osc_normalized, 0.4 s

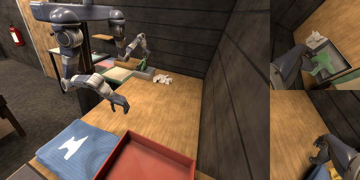R 362 -193 953, 0 0 -100, 82 58 0, 45, tips 15 16 124, 21 77 125, 4 77 125, -13 77 122, -27 80 110. L 186 594 998, -17 0 -98, -98 0 17, 7, tips 12 -37 123, 21 -58 126, 4 -59 125, -13 -55 122, -28 -55 109. Base. Camera 674 -651 1469, -36 75 -55, 89 46 5

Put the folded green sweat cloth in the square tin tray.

[0.000, 0.000, 0.000, 0.000, 0.000, 0.000, 0.05, 0.000, 0.000, 0.000, 0.000, 0.000, 0.000, 0.000, 0.000, 0.000, 0.000, 0.000, 0.000, 0.000, 0.000, 0.000, 0.008, -0.003, -0.040, 0.000, 0.011, -0.001, 1.00, 0.000, 0.000, 0.000, 0.000, 0.000, 0.000, 0.000, 0.000, 0.000, 0.000, 0.000, 0.000, 0.000, 0.000, 0.000, 0.000, 0.000, 0.000]
